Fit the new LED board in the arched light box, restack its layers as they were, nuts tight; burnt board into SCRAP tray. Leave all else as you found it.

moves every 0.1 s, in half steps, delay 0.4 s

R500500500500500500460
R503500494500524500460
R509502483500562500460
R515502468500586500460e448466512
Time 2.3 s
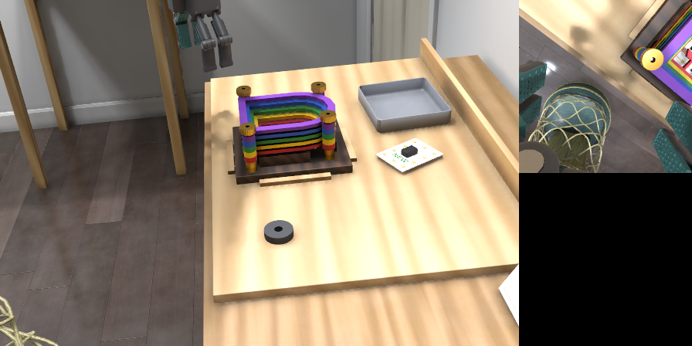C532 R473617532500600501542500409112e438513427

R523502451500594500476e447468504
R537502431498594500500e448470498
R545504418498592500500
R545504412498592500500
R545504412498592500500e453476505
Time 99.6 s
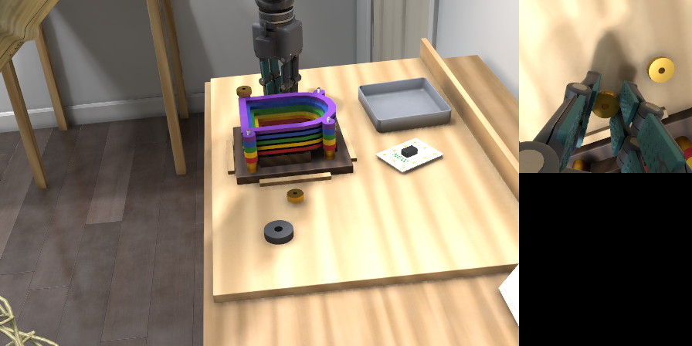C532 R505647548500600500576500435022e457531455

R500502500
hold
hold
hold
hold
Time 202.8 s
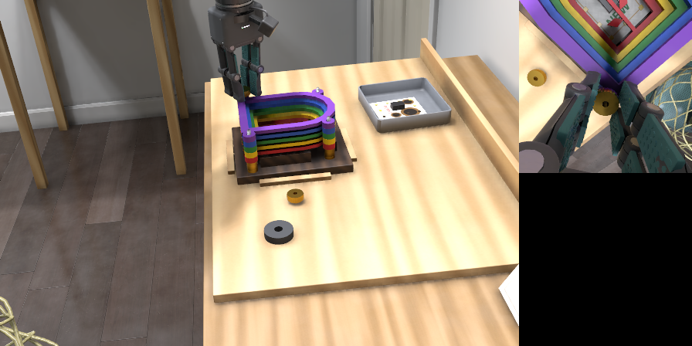C532 R488630527500600501411500454023e423505452

hold
R498504500498500500517
hold
hold
hold
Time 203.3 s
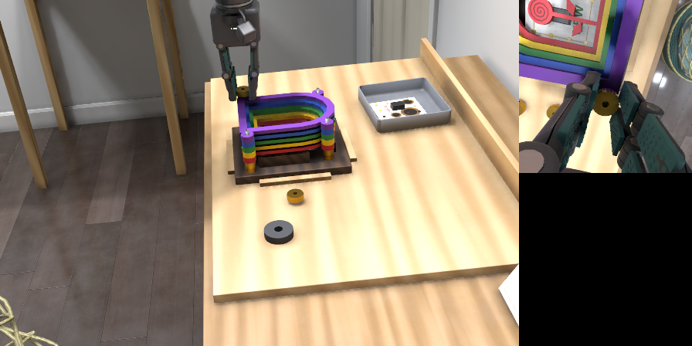C532 R488629527500600501400500503023e414503463

R500494502500498500500
R500482500500490500500
R502470502500472500510
R510464514500436500500e536506445
R520468527500406502500e566520435
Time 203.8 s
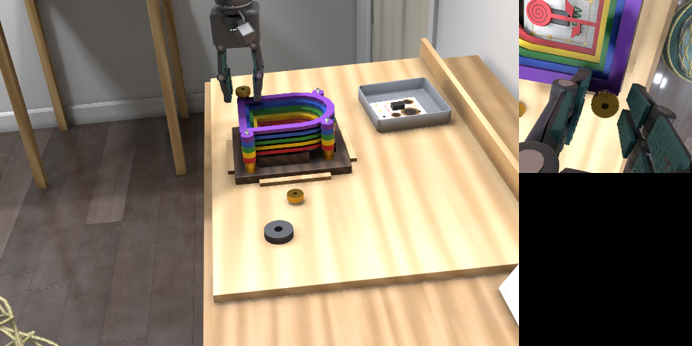C532 R488630527500600500400500504040e414503464

R535484539500394502500e586536450
R541496551500390502500e594548467
R542502557500392500500e596558480
R542508555502392500500
R541520551502392500500
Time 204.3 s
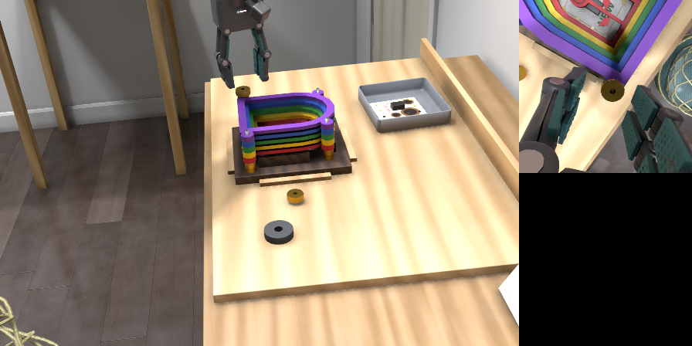C532 R490623530500600500408500461050e421504454

R534536543502392500500e583570496
R522552531500392500500e580572490
R513558518500392500500e571568482
R505548507502392500500e560560475
R500532502502404500500e545548472
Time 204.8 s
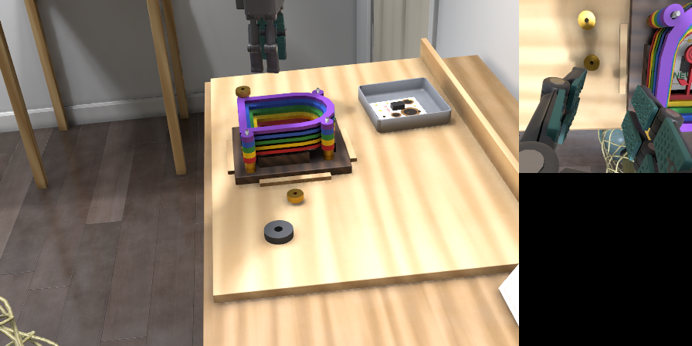C532 R502624543500600500485500401050e445519449

R498516500502446500500
R498504500500484500500
hold
R498498502500500500500
R500500500
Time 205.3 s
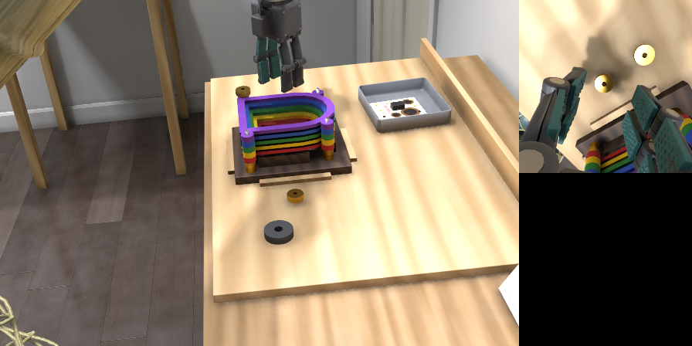C532 R505637548500600500573500432050e463536444

hold
R500504500
R498514502
R498528500
R500542500
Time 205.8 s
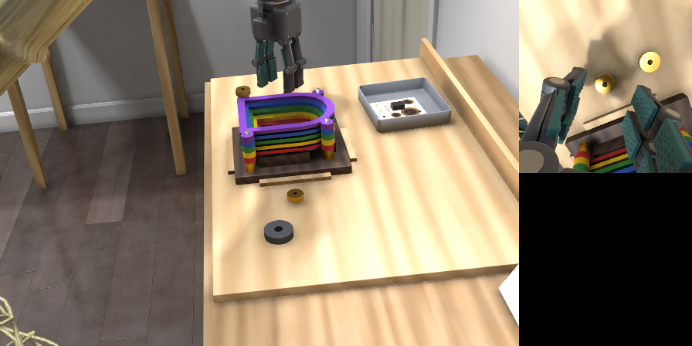C532 R505637548500600500578500438050e464537444

R500546500
R498540500e513516506
R498530502e512514504
R498526500e507512505
R500522500e505508505
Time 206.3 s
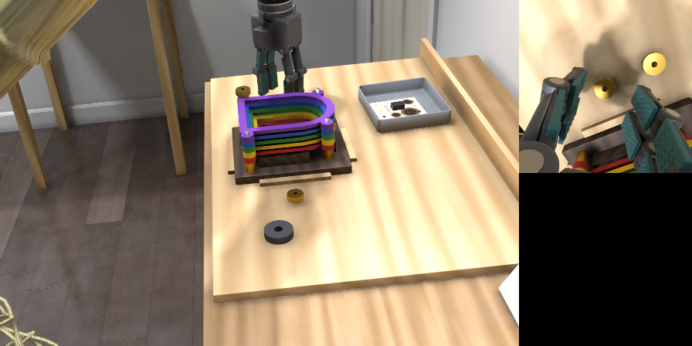C532 R505643548500600500578500438050e465539445

Re504504503
R500502500
R498500500500500500460
R500500502500500500460
R500500502500500500460
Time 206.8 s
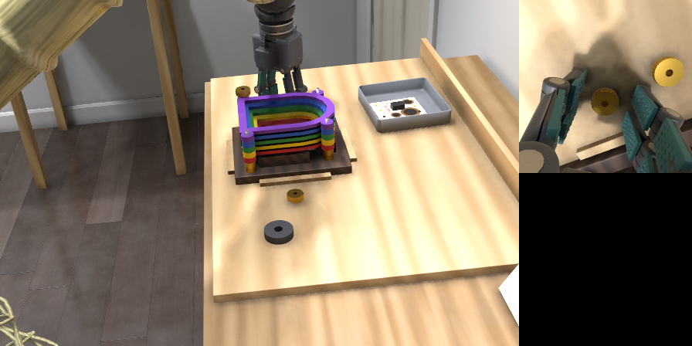C532 R505652548500600500578500438050e467542447

R500500500500500500490
R500500500500500500490
R500500500500500500490
R500500500500500500490
hold
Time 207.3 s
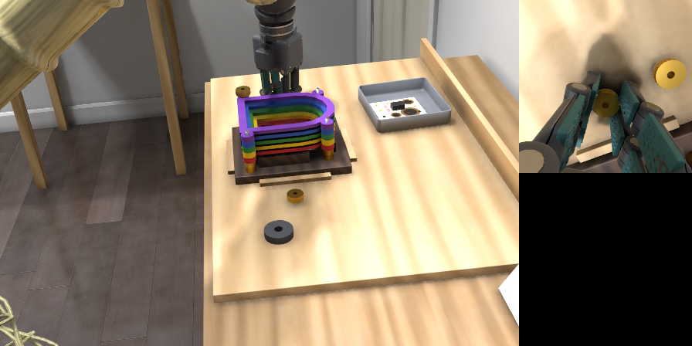C532 R505652548500600500578500438022e467542447

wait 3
R500486500500492500500
R500470500500478500500
R500446500500444500500
R500426500500410500500e510512461
R500410500500394500500e512516457
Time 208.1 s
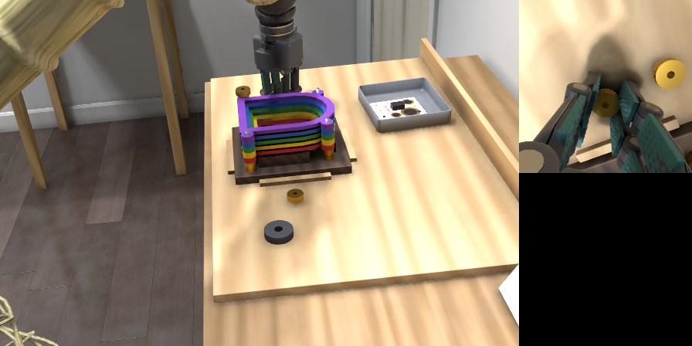C532 R505652548500600500579500438022e467542447

R503404496500392500500e512514459
R510412485500396500500e514520458
R520426475500400500500e521534453
R534448459500404500500e524540449
R545466444498404500500e522538445
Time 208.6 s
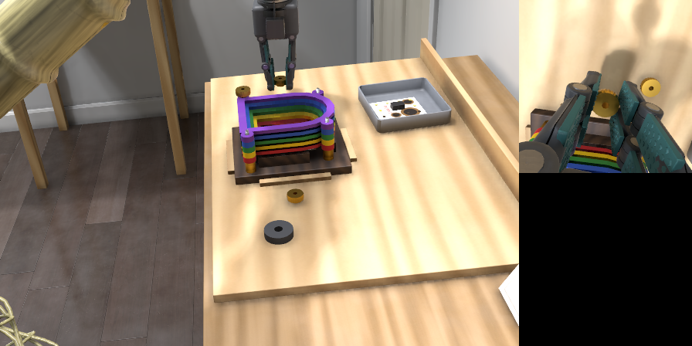C532 R505633548500600500600500503022e469544439

R546484438498404500500e520540444
R543494442500406500500e517538450
R540500447500404502500e515538456
R530500460498402500500e513536468
R518500472498408500500e511530477
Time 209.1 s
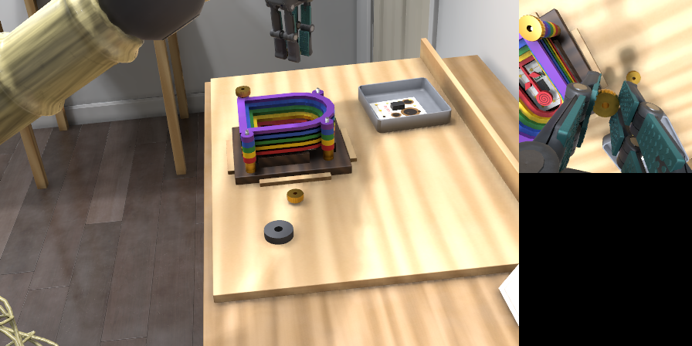C532 R513618537500600500558500582022e474552426

R508500489500444500500e508516489
R502498498500480500500e503506496
hold
hold
R498510500
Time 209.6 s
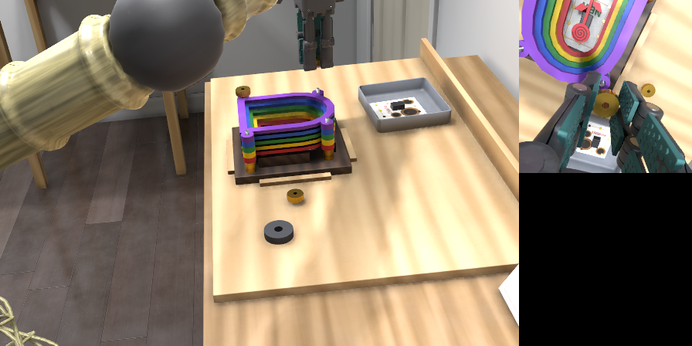C532 R521618526500600500477500597022e478562415

R498522498
R501532496
R500536498
R498532498
R498524500
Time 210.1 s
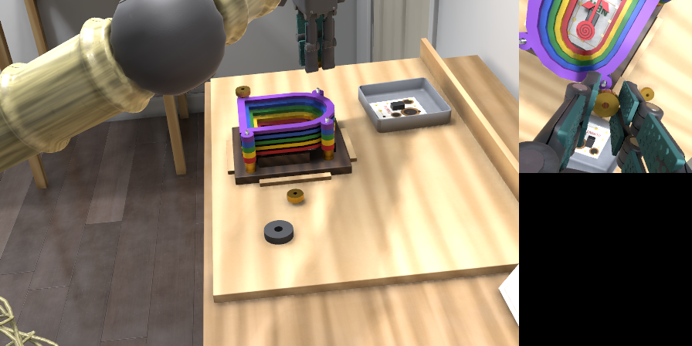C532 R521619526500600500474500596022e478563414

R498516502
R500514502
R500512500
R500512500500508500500e505510497
R498506500500544500500e500498500
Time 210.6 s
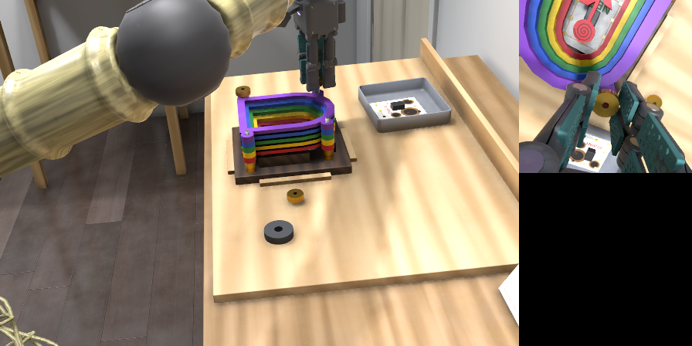C532 R522627525500600500474500596022e479565413

R498504500500582500500
R498506500500600500500e489476506
R498506500500604500500
R498506500500606500500e489474508
R498506500500610500500
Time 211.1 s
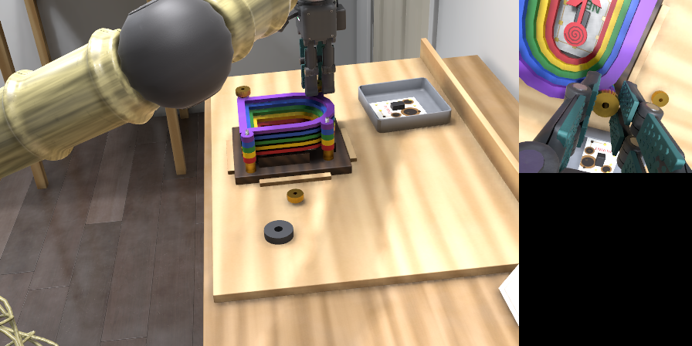C532 R522630525500600500495500600022e480566413

R498506500500610500500e486470510
R498506500500612500500
R498506500500610500500e484468514
R498506500498610500500
R498506500498612500500e481466519
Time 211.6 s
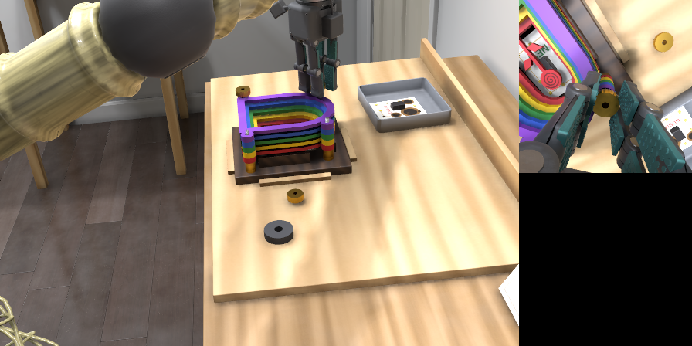C532 R522630525500600500580500560022e476558415

R498506500498612500500
R498506500500612500500e476462523
R498506500500612500500
R498506500498614500500e473458530
R498506500498616500500
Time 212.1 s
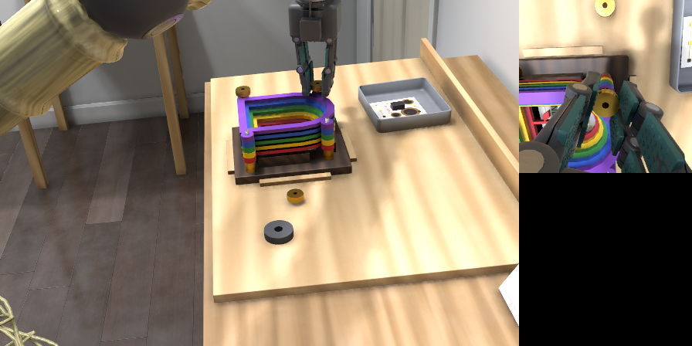C532 R522630525500600500593500463022e471549419

R498506500500616500500e468458536
R498506500498616500500
R498506500500620502500e463456545
R498506500500622500500e460456549
R498506500498622500500
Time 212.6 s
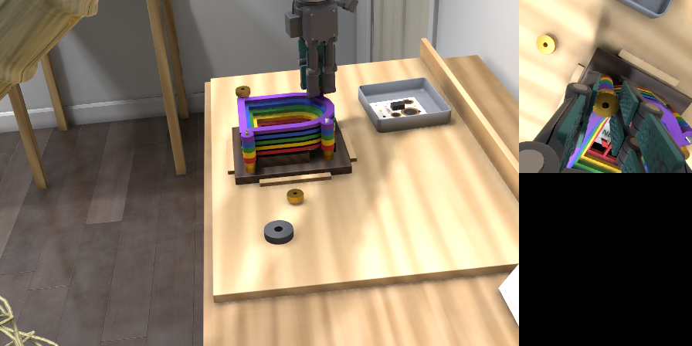C532 R522629525500600501515500401022e464537426

R498506500498622500500e454460562
R498506500498622500500
R498506500498622500500e453466570
R498506500498622500500
R498506498498600500500
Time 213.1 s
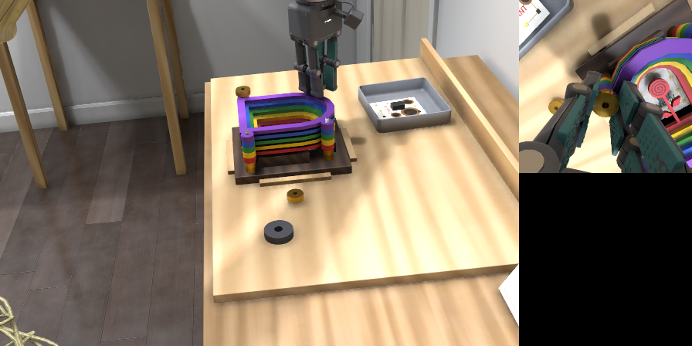C532 R522629525500600501419501442022e453526438

R498506498498554500500
hold
hold
R498506500498494502514e507504493
R498506500498482502500
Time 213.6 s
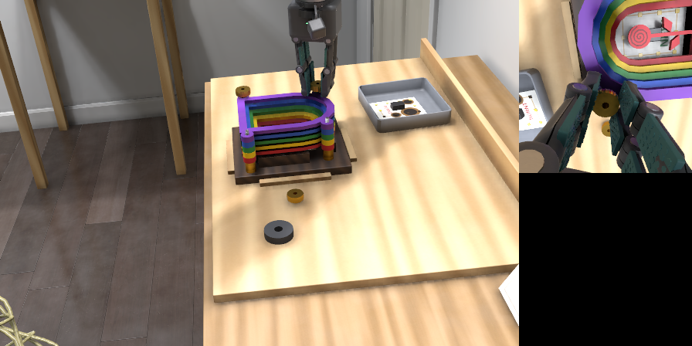C532 R522629525501600500407500536022e441517456

R498506500500444500500
R498500500500404500500e539522439
R500500498500386502500
R502500498502382502500e551536431
R500498502502382500500e550540435
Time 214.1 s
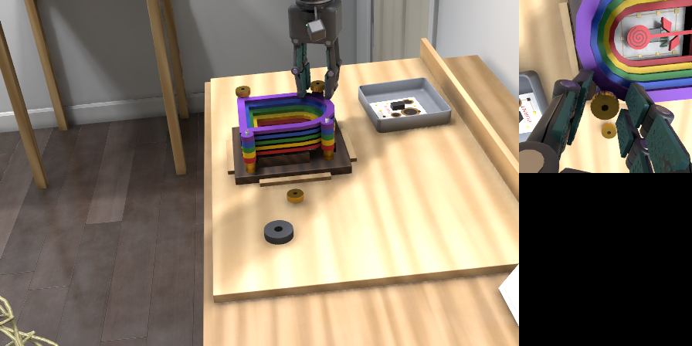C532 R522630525500600500404500528036e441517456

R500498502500382500500
R500500500500384500500e544546446
R500500502500382500500
R500500500500382502500e541548454
R500498500500384502500
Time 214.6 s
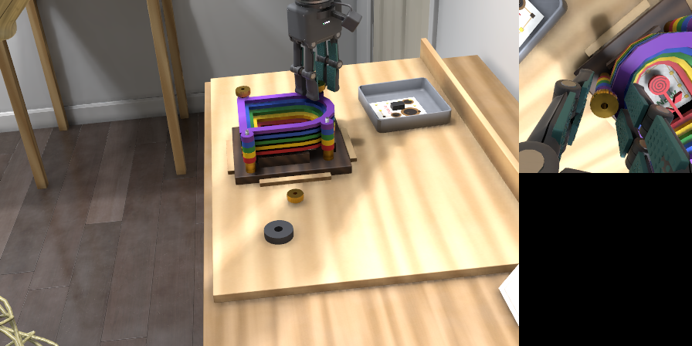C532 R521630525500600500429500430036e453525439

R500500500500386500500e534546463
R498500502502386500500
R498500502500388502500e528544472
R500500502500388502500
R500500502500390500500e523540479
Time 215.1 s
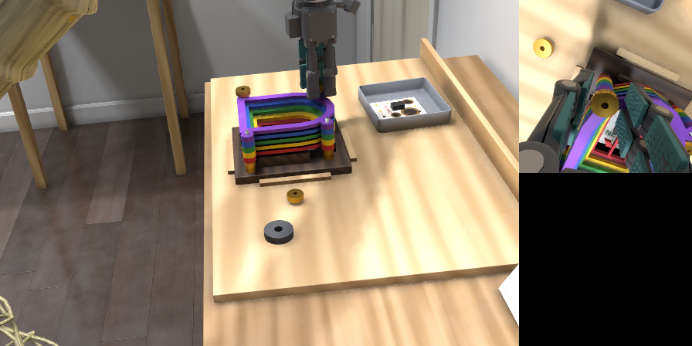C532 R522630525500600499529499404036e464537427

R500498500500392500500
R498500500500392500500e521538483
R500500502500392500500
R500500500500394500500e518536485
R498498500500394500500
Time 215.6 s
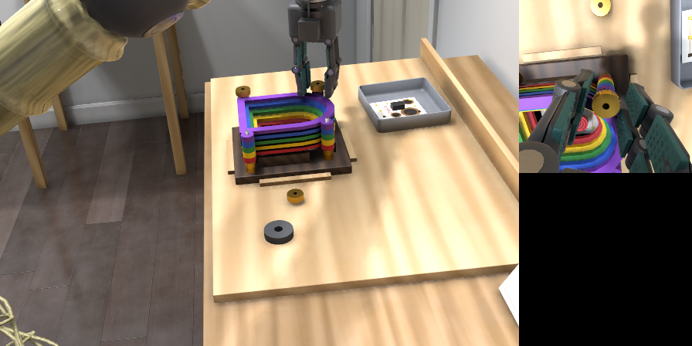C532 R521630525500600500597500477036e471548419

R500500500500394502500e516534488
R500500502500394502500
R500500502500394500500e515532492
R498500500500392500500
R498500500500396500477e511528492
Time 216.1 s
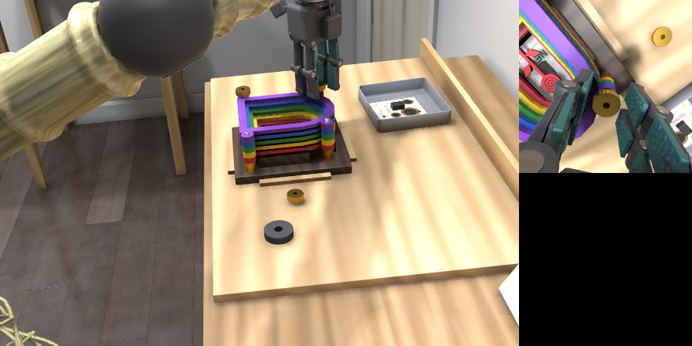C532 R521630525500600500572500569036e476558415

R500500502500424500500
R500500502500464500500
R500498500500520500500
R498498500500572500500e493484503
R498500500500600500500
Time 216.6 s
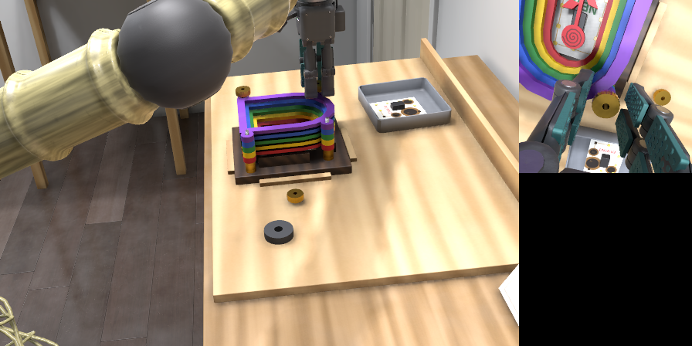C532 R521630525500600500484500599033e479566413

R498500500500606500500e489474506
R498500500500606500500
R498500500500608500500e487470508
R498500500500610500500
R498500500500610500500e484468512
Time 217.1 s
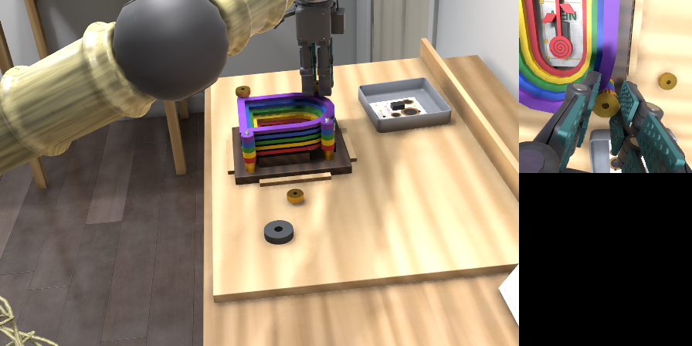C532 R522630525500600500529500596022e479564414

R498500500498610500500
R498500500498610500500e482466515
R498500500498610500500
R498500500500610500500e479462519
R498500500498610500500
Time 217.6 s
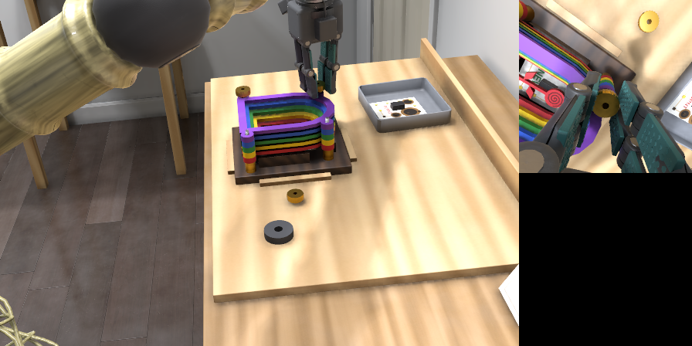C532 R522630525500600500596500527022e475555416

R498500500498610500500e476460525
R498500500500612500500
R498500500498614500500e471458530
R498500500498616500500
R498502500498616500500e464454539
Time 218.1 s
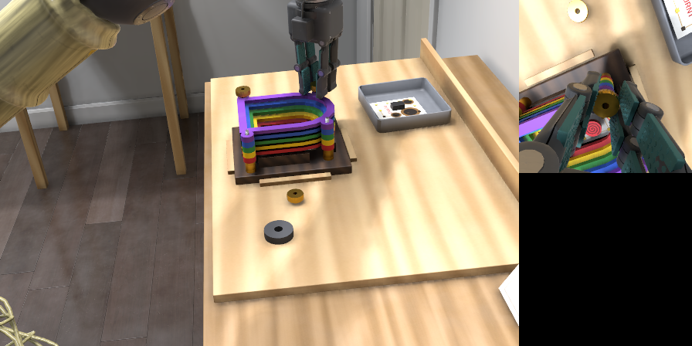C532 R522630525500600500574500432022e469545421

R498502500498618500500
R498502500498618500500e460454549
R498502500498620500500
R498502500498620500500e455458558
R498502500498620500500
